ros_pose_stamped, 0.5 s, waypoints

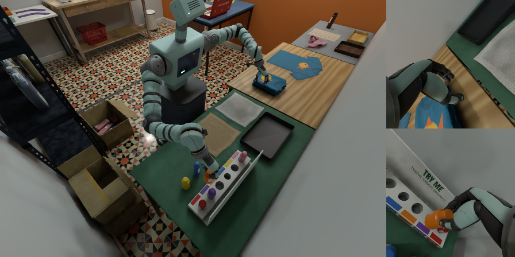R 621 -422 188, -1 -1 -100, 100 -1 -1, 18, tips 12 21 104, 17 51 106, 4 51 105. L 440 378 125, 0 0 -100, -100 0 0, 39, tips 13 -14 104, 18 -65 105, 4 -65 105. Base. Camera 777 -708 848, -42 48 -77, 74 67 1
right_pose: {position: {x: 0.6211, y: -0.4223, z: 0.1879}, orientation: {x: -0.712, y: -0.702, z: 0.005, w: 0.001}}
right_gripper: {position: 0.0175}
right_thumb: {thumb_x: 0.0121, thumb_y: 0.0207, thumb_z: 0.1045}
right_index: {index_x: 0.0171, index_y: 0.0511, index_z: 0.1058}
right_middle: {middle_x: 0.0035, middle_y: 0.0505, middle_z: 0.1050}
left_pose: {position: {x: 0.4401, y: 0.3778, z: 0.1254}, orientation: {x: -0.707, y: 0.707, z: 0.002, w: 0.001}}
left_gripper: {position: 0.0392}
left_thumb: {thumb_x: 0.0129, thumb_y: -0.0136, thumb_z: 0.1044}
left_index: {index_x: 0.0179, index_y: -0.0654, index_z: 0.1050}
left_middle: {middle_x: 0.0038, middle_y: -0.0655, middle_z: 0.1053}
base: {forward: 0.0000, left: 0.0000, turn_left: 0.000}

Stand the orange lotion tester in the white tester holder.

right_pose: {position: {x: 0.6615, y: -0.3767, z: 0.1260}, orientation: {x: -0.712, y: -0.702, z: 0.002, w: -0.001}}
right_gripper: {position: 0.0028}
right_thumb: {thumb_x: 0.0142, thumb_y: 0.0386, thumb_z: 0.0995}
right_index: {index_x: 0.0170, index_y: 0.0386, index_z: 0.1014}
right_middle: {middle_x: 0.0036, middle_y: 0.0463, middle_z: 0.1032}
left_pose: {position: {x: 0.4402, y: 0.3782, z: 0.1251}, orientation: {x: -0.707, y: 0.707, z: 0.002, w: 0.000}}
left_gripper: {position: 0.0394}
left_thumb: {thumb_x: 0.0130, thumb_y: -0.0133, thumb_z: 0.1045}
left_middle: {middle_x: 0.0037, middle_y: -0.0653, middle_z: 0.1053}
base: {forward: -0.0001, left: 0.0002, turn_left: 0.000}
